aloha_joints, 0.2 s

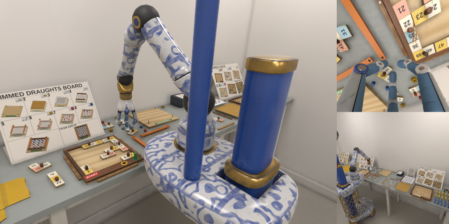R joints -23 34 -22 115 21 35 -43, 475 40 74, 0 0 -100, 86 50 0, 24, tips 0 -21 146, 17 10 147, -17 10 147. Torso joints 553. Base. Camera -388 562 542, 68 -64 -36, -67 -74 3
[-0.405, 0.599, -0.377, 2.000, 0.373, 0.612, -0.748, 0.17, 0.000, -0.021, 0.146, 0.017, 0.010, 0.147, -0.017, 0.010, 0.147, 0.553, 0.000, 0.000, 0.000]

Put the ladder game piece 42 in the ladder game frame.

[-0.299, 0.645, -0.383, 1.929, 0.384, 0.635, -0.827, 0.17, 0.000, -0.020, 0.147, 0.017, 0.010, 0.147, -0.018, 0.010, 0.146, 0.552, 0.000, 0.000, 0.000]
